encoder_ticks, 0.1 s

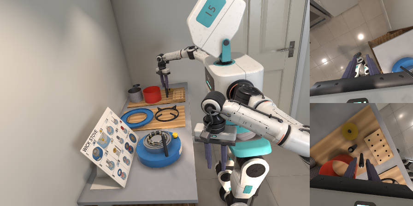R joints 105 76 -119 49 -78 81 -73, 395 -700 122, 0 -1 -100, -70 72 -1, 36. L joints 103 108 -74 135 108 -112 -83, 220 420 257, 0 0 -100, 92 -39 0, 37. Torso joints 402. Base. Camera 335 972 829, 10 -89 -45, -98 -2 -18
3240,2909,693,2600,1166,2970,1215,36,3214,3279,1211,3586,3278,770,1107,37,402,0,0,2048

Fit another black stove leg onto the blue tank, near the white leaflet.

3239,2909,693,2600,1166,2969,1215,8,3214,3279,1211,3586,3278,770,1107,37,402,0,0,2048
